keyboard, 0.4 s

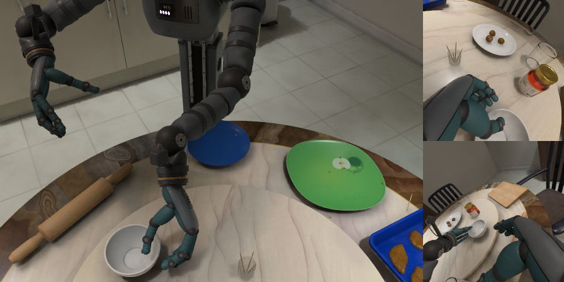R -286 506 606, 82 48 -31, -43 18 -88, 96, tips 15 -12 123, 21 106 124, 4 106 125, -13 107 122, -28 104 102. L -102 654 345, -55 60 -58, -83 -31 47, 30, tips 16 -23 124, 21 -69 125, 4 -68 125, -12 -68 122, -27 -73 109. Camera 745, 0 71 71, 100 0 0

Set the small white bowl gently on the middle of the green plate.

L> a4 f11 s5 x11 thumb 0 -5 0 index 0 5 0 middle 0 6 0 ring 0 6 0 little 0 6 0
